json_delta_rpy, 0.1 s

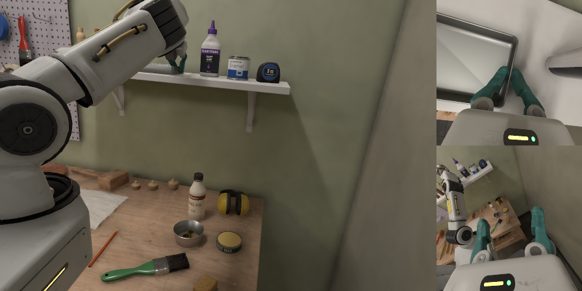R 361 -58 647, 29 89 -34, 93 -34 -12, 72. L 104 800 511, 5 57 -82, 100 -10 0, 2. Camera 338 -107 552, -8 95 -31, 99 11 8

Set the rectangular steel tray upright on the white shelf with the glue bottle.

{"left": {"grip": 0.27}}
